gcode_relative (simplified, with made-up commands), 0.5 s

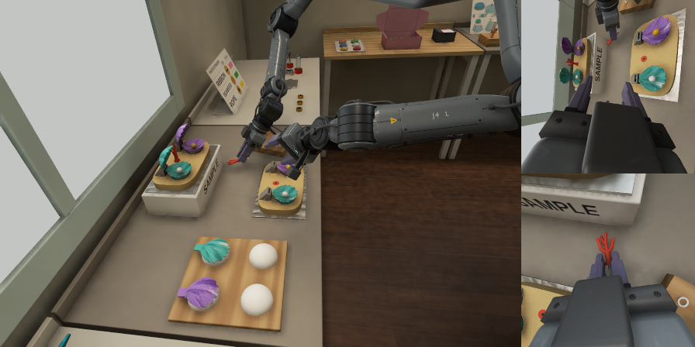R 472 -188 50, 57 -8 -81, -17 -98 -2, 16. L 444 93 227, 26 -77 -58, -52 40 -76, 56. Base. Camera 716 748 690, -25 -76 -60, -93 37 -8

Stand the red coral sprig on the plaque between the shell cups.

T1 G91 G1 X-5.8 Y16.5 Z22.1 A6.9 B-1.5 C18.1 S15.3
T2 G91 G1 X-1.3 Y-26.0 Z-5.3 A-9.5 B16.5 C4.9 S56.2
